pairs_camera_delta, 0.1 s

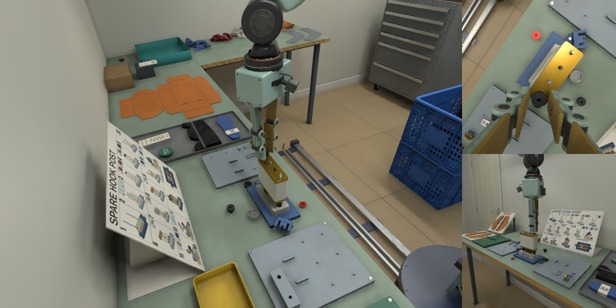R 96 -18 783, 9 79 61, -65 51 -56, 31. Base. Camera 647, -8 -79 -61

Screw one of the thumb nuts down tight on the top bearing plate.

position x=+0 y=+0 z=+0 rotation rx=+0.0 ry=+0.3 rz=+0.2 grip=-31 | base forward=+0 left=+0 turn_left=+0.0
